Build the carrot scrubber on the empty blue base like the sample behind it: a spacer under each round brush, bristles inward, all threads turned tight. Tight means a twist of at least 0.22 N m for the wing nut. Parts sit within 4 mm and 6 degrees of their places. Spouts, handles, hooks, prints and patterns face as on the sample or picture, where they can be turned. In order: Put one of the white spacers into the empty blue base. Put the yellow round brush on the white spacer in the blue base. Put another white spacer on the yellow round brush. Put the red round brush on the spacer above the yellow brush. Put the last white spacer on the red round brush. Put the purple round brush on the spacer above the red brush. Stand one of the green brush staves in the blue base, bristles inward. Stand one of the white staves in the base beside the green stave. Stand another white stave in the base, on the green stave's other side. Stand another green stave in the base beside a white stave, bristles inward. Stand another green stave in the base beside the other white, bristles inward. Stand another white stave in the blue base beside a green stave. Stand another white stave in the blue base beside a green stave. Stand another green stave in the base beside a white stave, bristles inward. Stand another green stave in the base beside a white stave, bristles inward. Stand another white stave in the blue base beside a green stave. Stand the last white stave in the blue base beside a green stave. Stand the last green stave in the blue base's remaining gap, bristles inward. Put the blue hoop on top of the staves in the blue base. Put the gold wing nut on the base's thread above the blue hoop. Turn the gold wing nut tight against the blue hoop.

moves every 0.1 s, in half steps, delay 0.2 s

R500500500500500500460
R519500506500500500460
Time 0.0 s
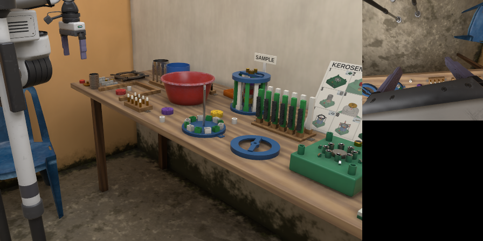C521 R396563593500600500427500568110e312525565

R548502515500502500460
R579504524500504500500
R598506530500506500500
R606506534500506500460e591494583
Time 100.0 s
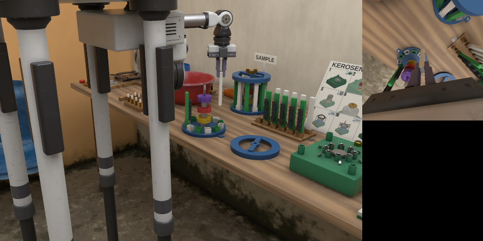C521 R537588613500600500600500504011e452534580

R397508454500534500500
R411516451500534502500
R438534462500530502500
R468546477498524500500
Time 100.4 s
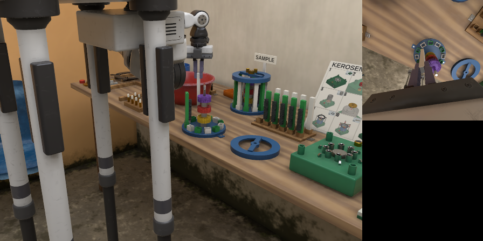C521 R514588606501600500598499480011e430536568

R489534491498514500500
R498514498
hold
R500500500
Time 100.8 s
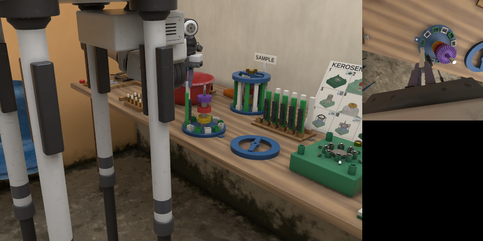C521 R505595600500600499593500463011e422541562

R500502500
R500510498
R500518498
R500524498
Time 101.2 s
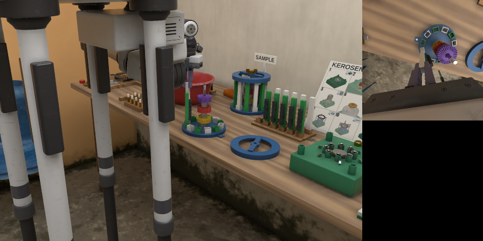C521 R505596600500600500593500463011e422541563

R500526498
R500530500
R502530502
R502520502
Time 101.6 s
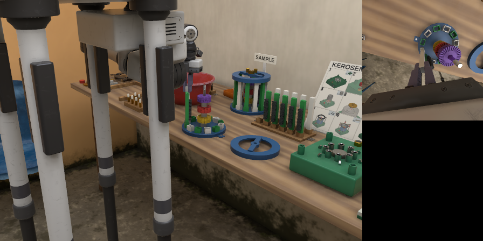C521 R504600600500600499593500463011e422542563

hold
R500502502502500498500
hold
R500502502502500498523
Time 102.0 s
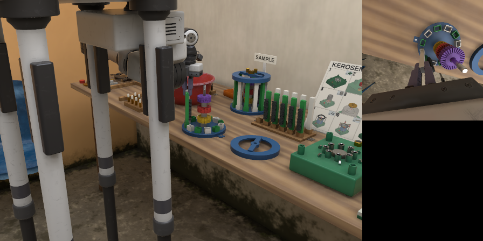C521 R505604600499600499593500463011e422544563

hold
hold
hold
hold
hold
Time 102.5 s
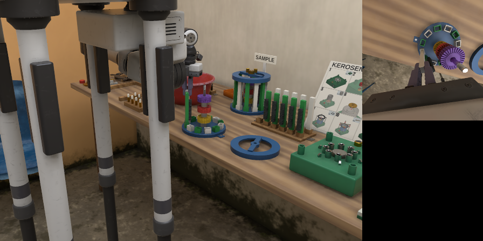C521 R505604600500600499593500463015e422544563

hold
hold
R500468500500504500500e498496498
R502436500500512500500e502478498
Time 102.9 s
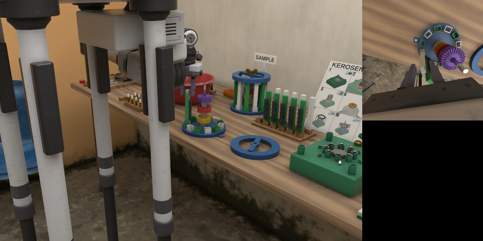C521 R505604600500600500593500463034e422545563

R514416501500534500500e515466507
R534416503500558500500e532470523
R565440506500570500500
R591468507500572500500
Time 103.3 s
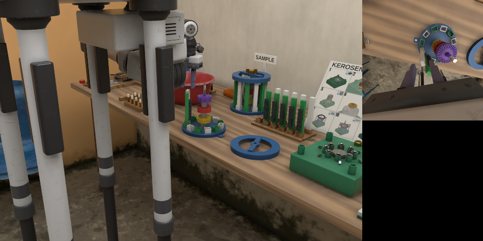C521 R505596600500600500590500457034e423541563

R607492507500568500500
R613502509500566500500
R613506509500564500500
R613506509500562500500
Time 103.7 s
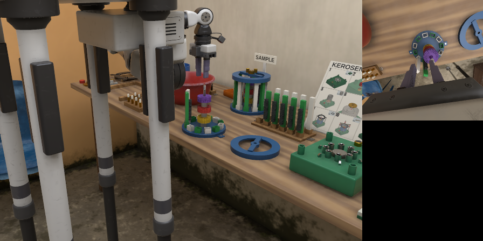C521 R523585602500600500555500417034e437539574

R613506509500562498500
R613506509500562498500
R612508511502562498500
R609508509502560498500
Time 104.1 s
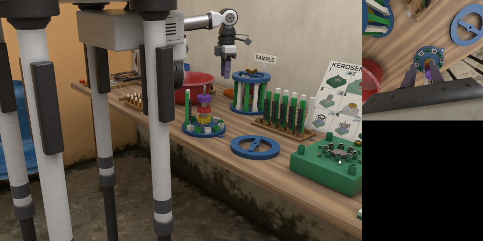C521 R546586603500600499513499401034e458540584

R607510509500560498500
R607512509500560500500
R605514509500558500500
R603516508500556498500
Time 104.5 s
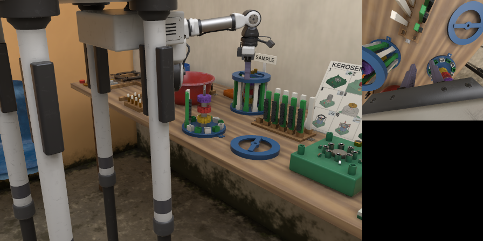C521 R566587605500600500475500403034e480542589

R597522508502554498500
R591528507502550498500
R567538505500536498500
R539548504500522498500
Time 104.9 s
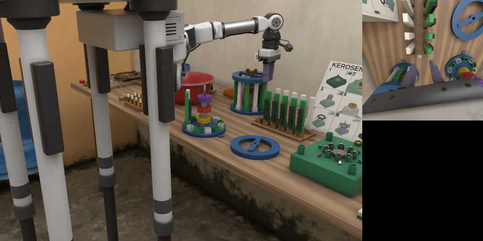C521 R590591607500600499435499424034e502544587

R513554505
R504552502502502500466
R500536500
hold
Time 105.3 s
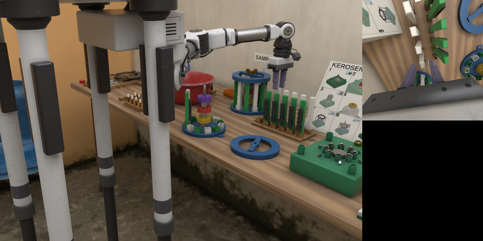C521 R600599608500600500422500438034e512549585

R498500500500500498500
hold
hold
hold
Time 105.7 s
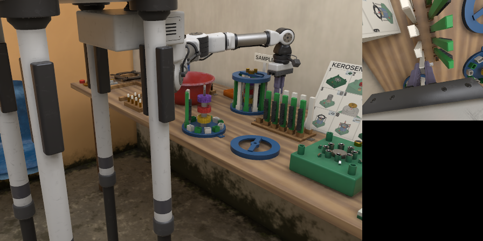C521 R600604608500600500422500438012e512551586

hold
R500474500
R498446502
R493424507
R481424514
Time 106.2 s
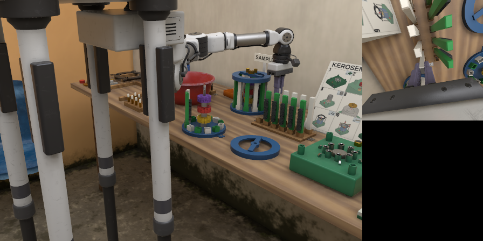C521 R600604608501600500422501438011e511550586

R463446528
R439474534
R417492516
R402496488e395506519
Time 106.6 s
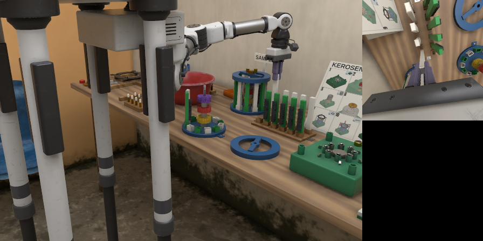C521 R596588611500600500422500438011e509543585

R398496462e387508513
R400498448500500500500
R405498439
R409498433
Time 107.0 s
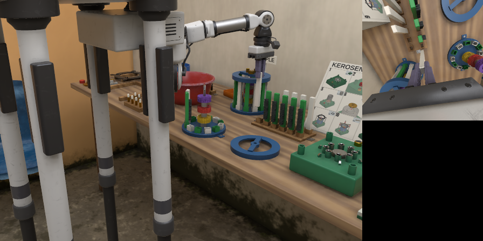C521 R577587610501600500422501438011e490544589

R411498431
R409500431500500502500
R407500435e403486474
R405500437e402470464
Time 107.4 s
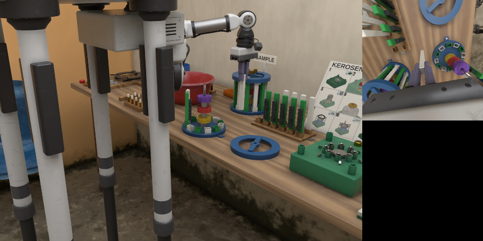C521 R558587597501600500422501438011e468544587

R402498444e401478458
R397500452e397498452
R392500469
R392502483500502500500
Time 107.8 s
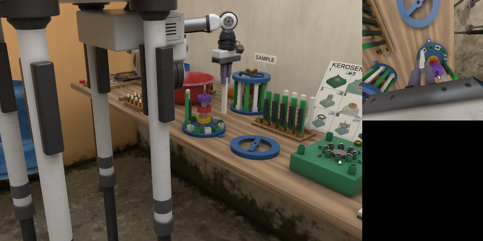C521 R539587584500600500422500438011e448540580

R396508502
R403520516
R433536517
R465544510
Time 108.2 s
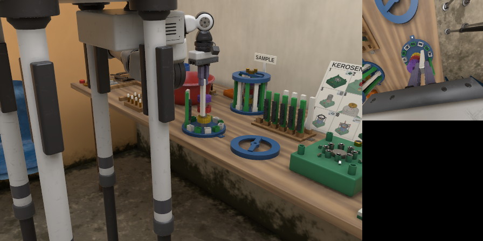C521 R520588580500600500421501439011e427544568

R488532503
R496512502
hold
R500500500
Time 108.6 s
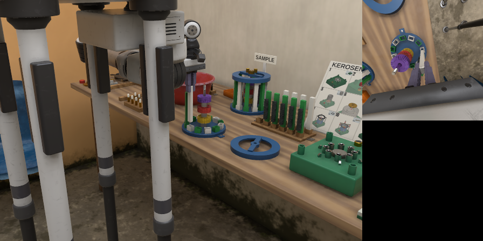C521 R507595582500600500421500439011e419550561

hold
R504510498
R506518495
R506524497
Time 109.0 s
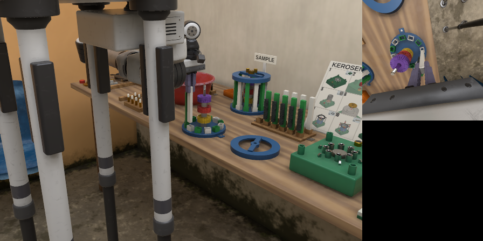C521 R507596582500600500421500439011e419550561

R504526500
R502530500
R500530500
R500520500
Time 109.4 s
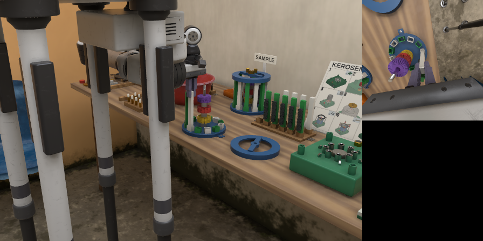C521 R508601582500600500421500439011e420552562

hold
hold
R500502500500498500523
hold
hold
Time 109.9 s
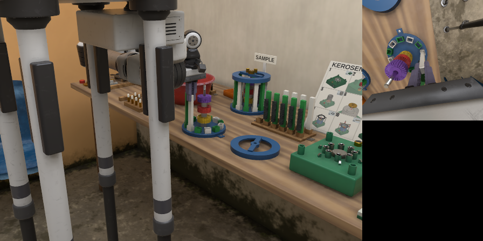C521 R508604582500600500421500439011e420554562

hold
hold
hold
hold
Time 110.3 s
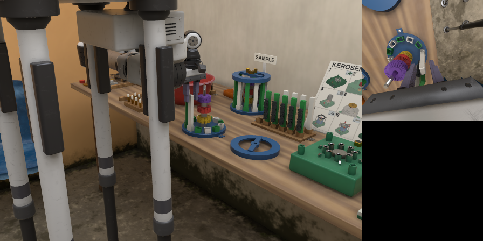C521 R508604582500600500421500438034e420554562

hold
R500470500
R502438502
R515416505
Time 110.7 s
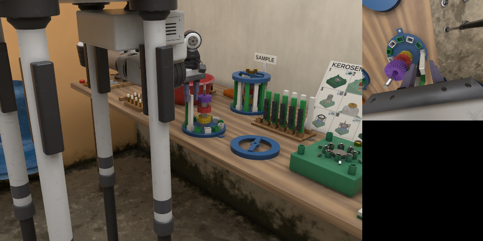C521 R508604582500600500421500438034e420554562

R533416507e532428519
R563438512e554418533
R588466517e577440550
R605492522e595472563
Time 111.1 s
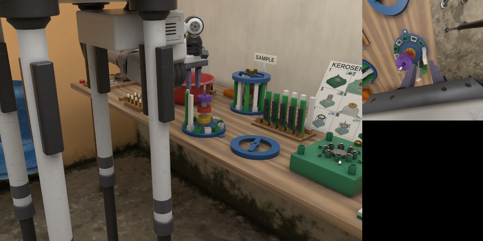C521 R511589583500600500422500438034e423544564

R609504523e603488562
R611506523500500498500e604490554
R611506523e603492546
R609508523e605498540
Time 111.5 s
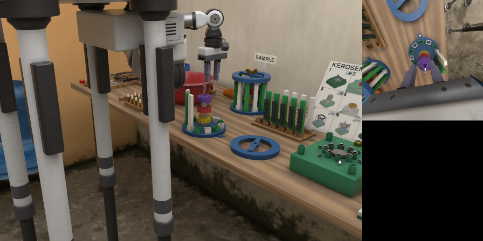C521 R528585586499600500422500438034e441535576

R607510523500500500500
R605510522
R603512522500500500500
R601514522
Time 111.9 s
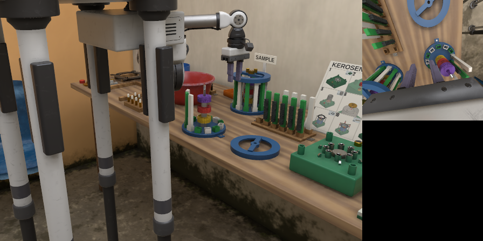C521 R553587591500600500422500438034e463535584

R599518522
R597524520
R588530519
R562540514
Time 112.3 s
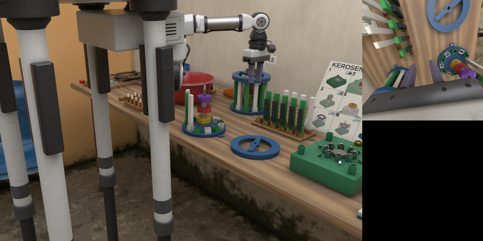C521 R572589595500600500422499438034e484536587

R535548509
R513554505
R504554502
R500536500
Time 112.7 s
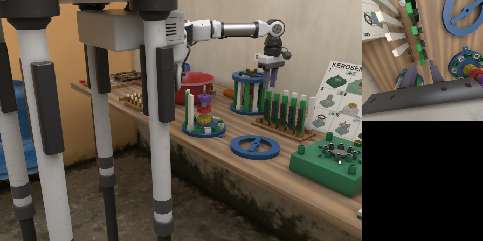C521 R588596599500600500422500438034e498540587

R500514500498500500500
hold
R500500500500500500466
hold
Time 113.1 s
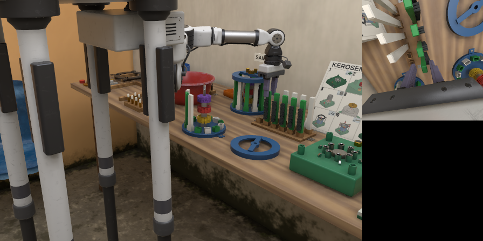C521 R588604599500600500422500438034e498544588

hold
hold
hold
hold
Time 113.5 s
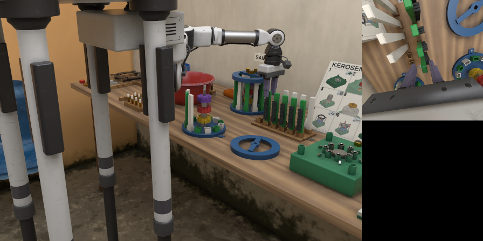C521 R589604599500600500422500438025e498544588

hold
hold
R498472500
R496444502500496500500
R480428504500480500500
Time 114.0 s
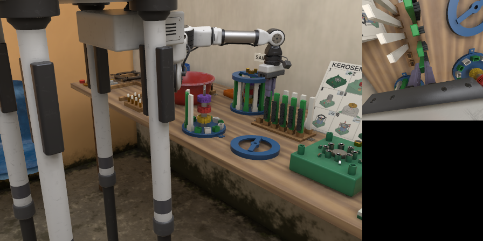C521 R589604599500600500422500438011e498544588

R457434510500460500500
R425450518500446500500
R400468524500440502500
R386484526498440502500
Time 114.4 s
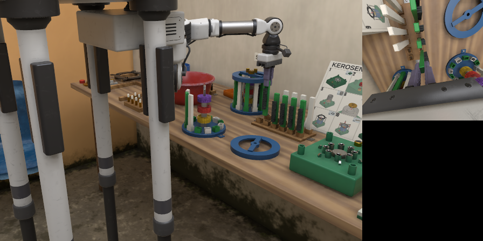C521 R586593600500600500428501431011e494538587

R384494526498442500500
R384500524500442500500
R384500524500442502500
R383498520500444502500
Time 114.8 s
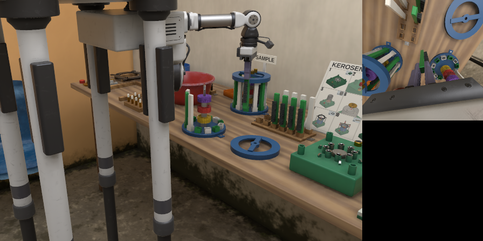C521 R563587605501600500467500406011e473533586

R383500518498444500500
R383500512500444500500
R384500506500444502500
R389506495500444502500
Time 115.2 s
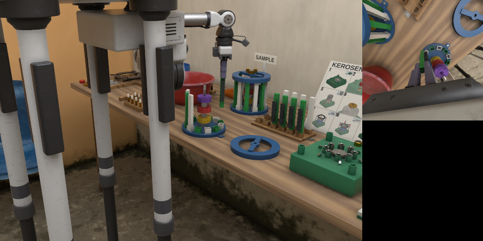C521 R538588609500600500507500400011e452531579

R400518488498444500500
R433536489498450500500
R465546493500460500500
R490534497500478502500
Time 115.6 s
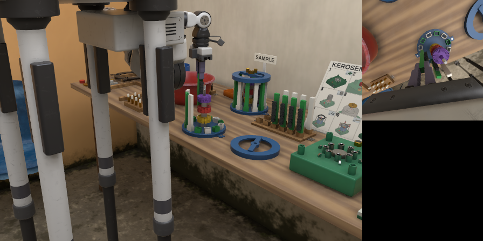C521 R518589609500600500541500409011e434529568

R498514500
hold
R500500500500500500500
hold
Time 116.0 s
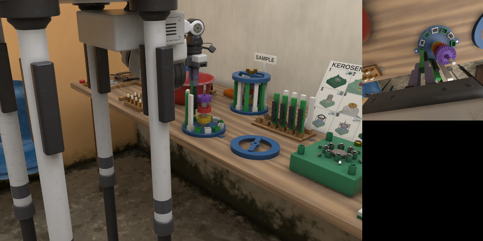C521 R511596608500600500562500421011e430530566

hold
R498508502
R496518504
R498524504
R500526504
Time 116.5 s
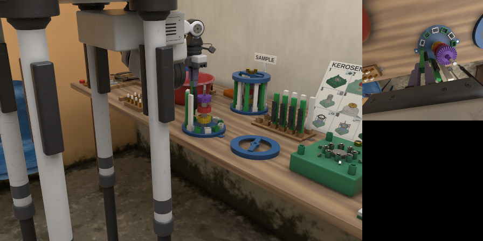C521 R511597608500600500562500421011e430530566

R502528502
R500530500
R500520500
hold
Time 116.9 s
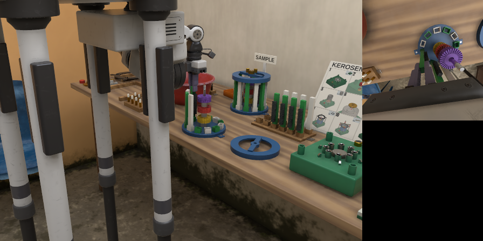C521 R511602609500600500562500421011e430533567

hold
R500508502500500500523
hold
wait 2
R500502500
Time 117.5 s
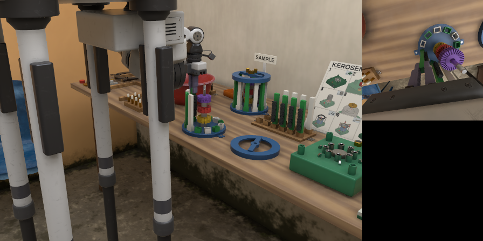C521 R511603608500600500562500421011e431533568

hold
hold
hold
R500470500500498500500
